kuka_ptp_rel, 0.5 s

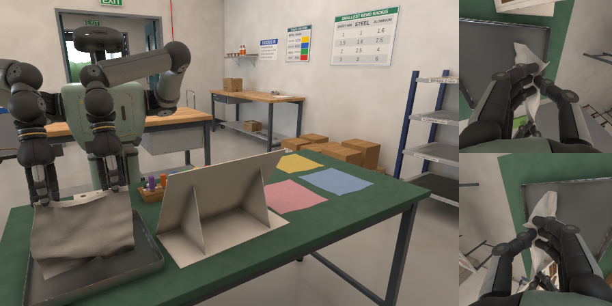R joints 126 33 -116 103 -66 9 -28, 615 -159 222, 36 6 -93, -92 -13 -37, 0, tips 0 -7 144, 23 4 145, 0 11 147, -23 4 144. L joints 124 6 -112 92 -72 12 2, 595 1 220, 36 5 -93, 92 12 36, 0, tips 0 6 143, 23 -4 145, 0 -11 147, -23 -4 144. Torso joints 681. Base. Camera 1372 21 537, -88 36 -30, 38 92 0

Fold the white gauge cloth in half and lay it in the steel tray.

R: PTP_REL {A1 -4.58, A2 -2.92, A3 -1.25, A4 -6.55, A5 3.34, A6 -2.44, A7 -3.06}
R: GRIP(0.0)
L: PTP_REL {A1 -3.82, A2 -1.01, A3 -3.14, A4 -5.53, A5 3.02, A6 -2.72, A7 -3.83}
